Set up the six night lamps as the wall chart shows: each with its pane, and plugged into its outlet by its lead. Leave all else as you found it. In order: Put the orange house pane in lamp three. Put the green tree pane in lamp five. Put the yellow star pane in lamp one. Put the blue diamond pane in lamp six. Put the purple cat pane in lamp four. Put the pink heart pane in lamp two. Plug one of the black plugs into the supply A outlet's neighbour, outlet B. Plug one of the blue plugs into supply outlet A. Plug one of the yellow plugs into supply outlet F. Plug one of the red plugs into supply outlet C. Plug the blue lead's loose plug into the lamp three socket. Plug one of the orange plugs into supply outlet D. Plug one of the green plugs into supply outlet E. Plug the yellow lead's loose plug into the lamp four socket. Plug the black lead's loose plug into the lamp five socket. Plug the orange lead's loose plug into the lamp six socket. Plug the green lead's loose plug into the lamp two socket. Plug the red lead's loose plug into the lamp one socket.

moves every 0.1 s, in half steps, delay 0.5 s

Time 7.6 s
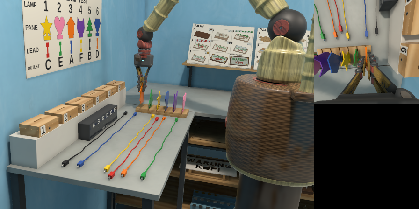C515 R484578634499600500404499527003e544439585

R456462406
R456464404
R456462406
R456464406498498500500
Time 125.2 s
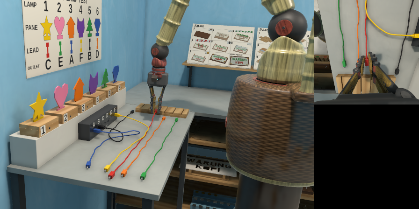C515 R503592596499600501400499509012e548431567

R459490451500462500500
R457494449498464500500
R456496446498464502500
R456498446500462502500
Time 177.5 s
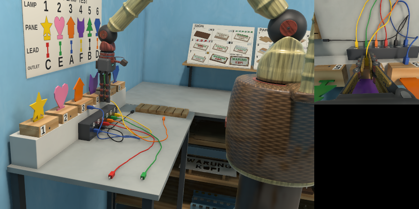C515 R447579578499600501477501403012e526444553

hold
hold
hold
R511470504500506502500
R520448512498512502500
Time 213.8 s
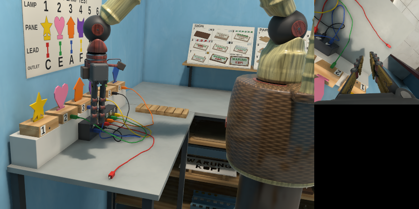C515 R455571484499600500549501413022e533432503

R529542469498460500500
R528546471498460500500
R528550473500462500500
R528548473500464500500
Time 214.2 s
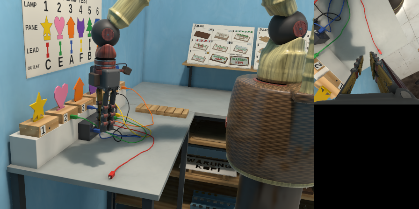C515 R463574474498600501571501430022e536431498

R521538478500470502500
R515528485500476502500
R509512494
R506502499498496500500
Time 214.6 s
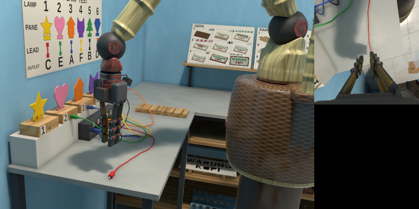C515 R468583467499600500589501454022e535436492

hold
R502496502
R502500502
R502520502
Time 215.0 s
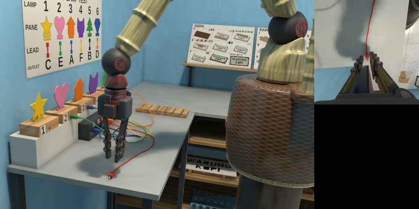C515 R472593461499600501597502475022e534441488

R500540502500502502500
R502550502
R500544500
R502532500
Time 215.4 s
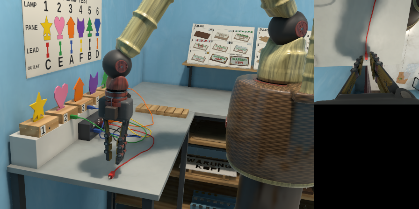C515 R473593461499600500597501477022e534442488

R504518503
R504506503
R504502503500500500478
hold
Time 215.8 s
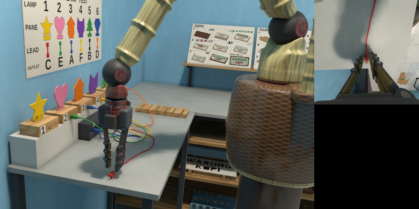C515 R472601461498600500597501476022e532448487

hold
hold
hold
hold
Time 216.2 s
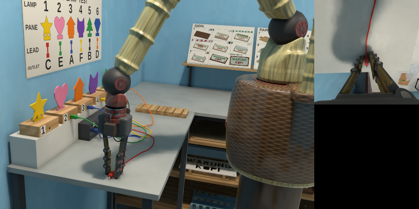C515 R472606461498600500597502476022e530451486

hold
hold
hold
hold
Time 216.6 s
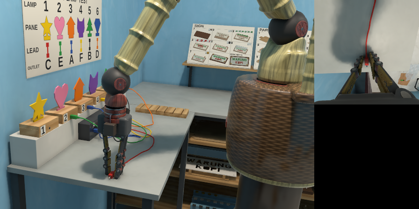C515 R472606461499600500597501476022e530451486

hold
hold
R497476504500508502500
R493454507500516502500
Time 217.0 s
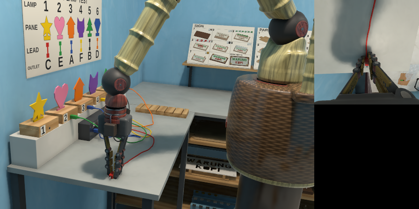C515 R473606461499600500597501476012e530452486

R486440507500526500500
R484446511500536498500
R478450510500540500500
R476452509500540500500
R478452510500538500500
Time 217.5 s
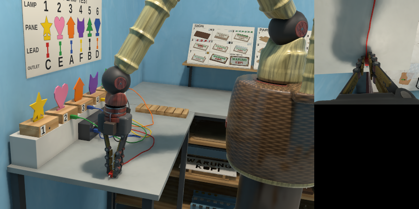C515 R472603461498600500596502473012e530451486

R478454510500538500500
R477454512500540500500
R475456511500540500500
R471462513500538500500
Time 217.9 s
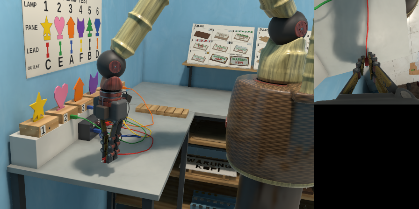C515 R467593463498600500586502449012e532444489

R471468513500538500500
R467472514500540500500
R464476515500540500500
R462482517500538500500
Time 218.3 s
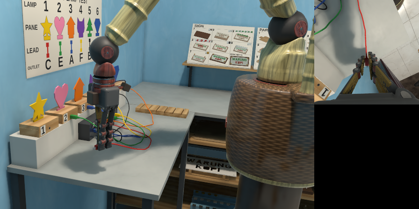C515 R462584466498600500568501427012e533440492

R460488518500538502500
R457492520500538502500
R455494520500540502500
R455494520500540502500
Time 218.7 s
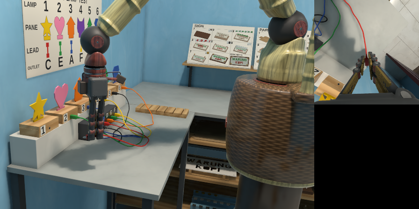C515 R455578468499600501544501410012e531439494

R455496520500538502500
R455496520500538502500
R455498520500538502500
R456508518500530502500
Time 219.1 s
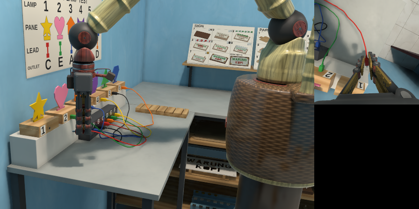C515 R446576472499600501517501402012e527442496

R460516517500518502500
R476512509500508502500
hold
hold
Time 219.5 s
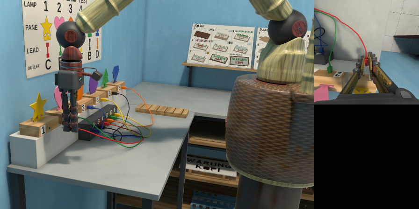C515 R436576476499600501488501401012e523447498

R506496501500500500500
hold
R502498502
hold
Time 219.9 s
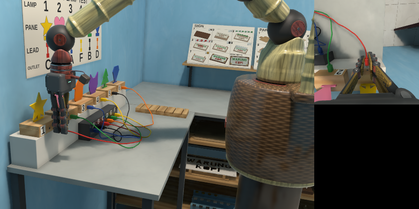C515 R428579479499600501477500403012e518455500

R498496502
R491496502
R489496504
R487496506
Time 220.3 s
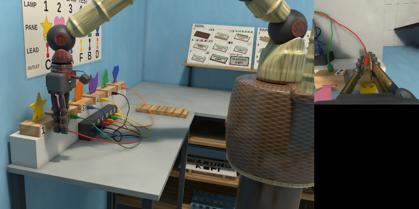C515 R429579479498600501476500403012e518455500

R489496506
R489496506
R489496506
R486496507
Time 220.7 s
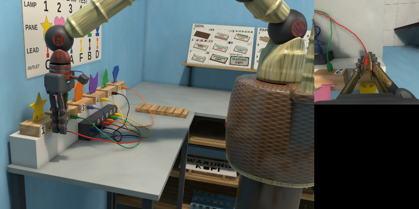C515 R427579479499600501477501403012e517456500

R484498507
R482498507
R487498506
R489498506
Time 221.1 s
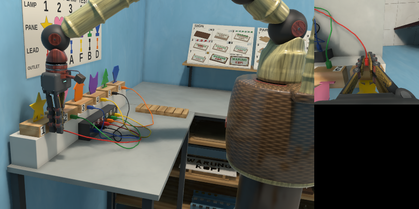C515 R425579479499600501477501403012e516459500

hold
hold
R493498505
R497498504
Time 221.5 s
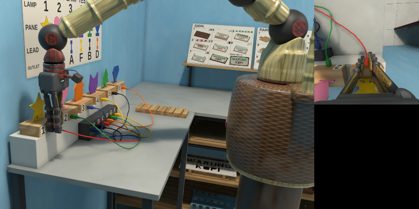C515 R423579480500600501477501403012e515461501

R502498502
R504498503
R504498503
R504496503
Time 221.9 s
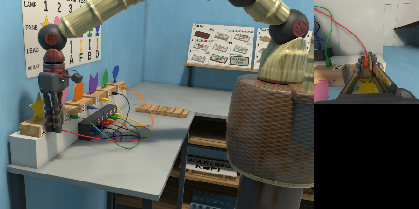C515 R423579480500600501477501403012e514462501

hold
hold
R504496503500502500514
R504496503500502500510
